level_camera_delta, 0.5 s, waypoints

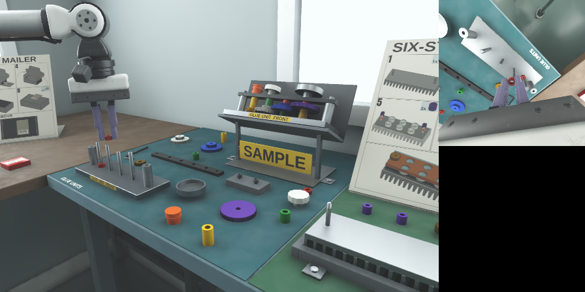R -245 170 652, 0 100 0, -97 0 -25, 15. Base. Camera 269, -1 30 95, 100 4 0

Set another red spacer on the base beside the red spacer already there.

R494504501500500500485 B500500500
